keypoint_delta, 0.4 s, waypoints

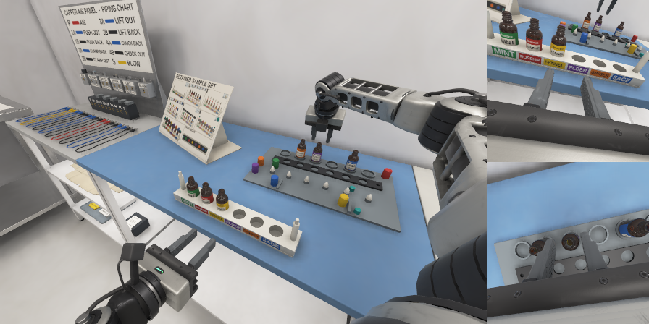R 278 311 635, 20 91 37, 88 0 -48, 38. L -92 377 264, 49 17 86, 87 0 -49, 41. Base. Camera 422, 0 55 84, 100 0 0

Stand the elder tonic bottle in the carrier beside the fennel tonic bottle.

R500536500494499502503500497 B500500500
